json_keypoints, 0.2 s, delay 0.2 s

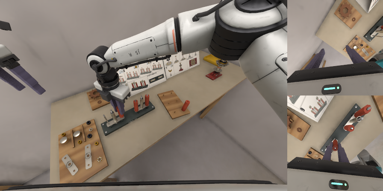R 406 111 103, 0 0 -100, -48 -88 0, 21. L 434 453 228, 0 0 -100, -22 -97 0, 92. Base. Head -1 48. Camera 149 -1 497, 67 -1 -75, -2 -100 0
{"right": {"points": [406.6, 111.5, 223.5, 416.5, 129.3, 103.4, 396.5, 92.9, 103.5]}, "left": {"points": [433.3, 452.5, 348.2, 421.0, 398.4, 228.0, 446.1, 507.4, 228.4]}, "base": [0.0, 0.0, 0.000], "head": [-0.016, 0.842]}

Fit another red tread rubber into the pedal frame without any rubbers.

{"right": {"points": [405.9, 111.4, 208.1, 410.8, 120.1, 88.1, 401.1, 102.3, 88.1]}, "left": {"points": [433.3, 452.5, 348.4, 420.9, 398.4, 228.2, 446.0, 507.4, 228.6]}}
